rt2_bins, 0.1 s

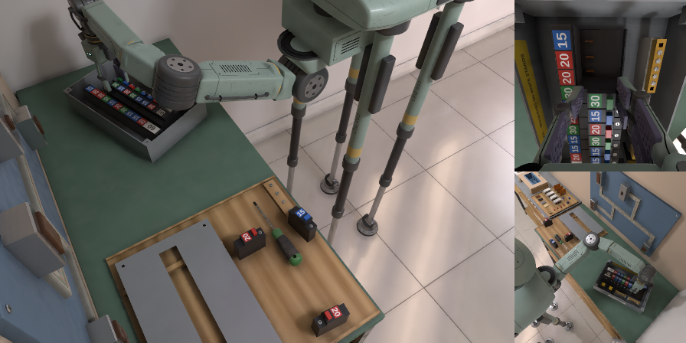R 634 -367 93, 0 0 -100, -94 -34 0, 45. Base. Camera 792 679 923, -32 -51 -80, -84 54 -1

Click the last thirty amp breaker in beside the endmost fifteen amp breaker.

0 128 128 128 128 128 128 140 128 128 128
